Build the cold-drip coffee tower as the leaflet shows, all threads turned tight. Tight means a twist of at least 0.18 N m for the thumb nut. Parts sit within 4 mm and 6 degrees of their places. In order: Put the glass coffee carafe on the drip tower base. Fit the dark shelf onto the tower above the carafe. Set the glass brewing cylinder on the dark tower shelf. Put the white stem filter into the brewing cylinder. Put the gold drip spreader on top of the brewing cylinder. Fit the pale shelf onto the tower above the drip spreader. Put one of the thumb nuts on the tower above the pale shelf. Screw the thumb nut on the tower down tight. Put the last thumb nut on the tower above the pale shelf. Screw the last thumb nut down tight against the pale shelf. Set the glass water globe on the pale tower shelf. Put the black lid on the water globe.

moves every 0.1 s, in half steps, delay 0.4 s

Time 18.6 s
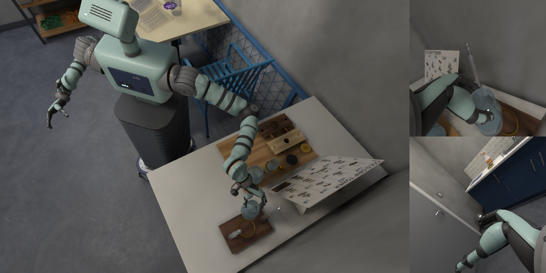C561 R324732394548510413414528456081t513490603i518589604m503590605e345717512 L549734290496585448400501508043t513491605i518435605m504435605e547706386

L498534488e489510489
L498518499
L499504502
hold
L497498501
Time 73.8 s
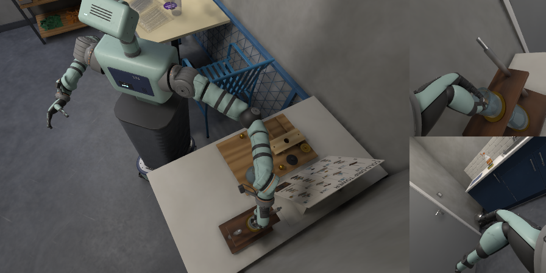C561 R325732394548510413414528456081t513490603i518589604m503590605e345717512 L550726279499600497489503599003t513471605i514450606m505462553e547693376

L500462511500496500500t500506500m500499503
L501452524497492501500t500501500i500499499m500501506e514480523
L503448545494484504500t500504500i500497499m500503505e523482544
L508450564493478506500m500501505
L516458580491472505500t500503500i500497500m500499503
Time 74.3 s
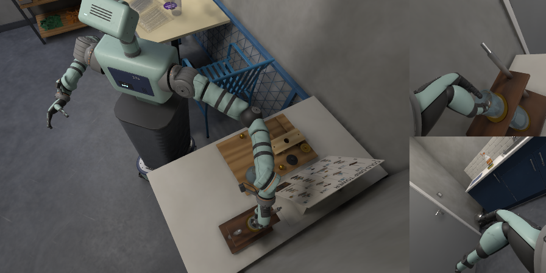C561 R325732394548510413414528456081t513490603i518589604m503590605e345717512 L550721280499600497487503599010t512476605i512445606m505462554e548690377

L525466591491468507500m500499503
L539478594491466507500
L550490594491464507500
L558502591491464507500m500500501
L562512584491466507500e490554576
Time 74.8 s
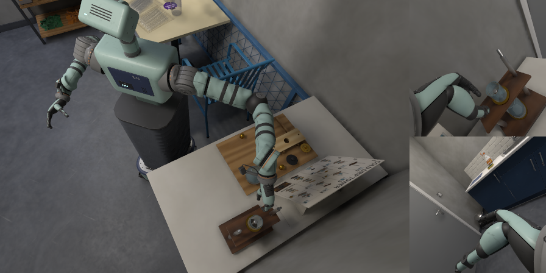C561 R325732394548510413415527456081t513490603i518589604m503590605e345717512 L554709298495599488466510593015t512480605i513441605m506463560e555689396

L567522580491464507500e484552569
L570528577491464507500
L572532571491464507500
L571536568491464507500
L570538566489466506500
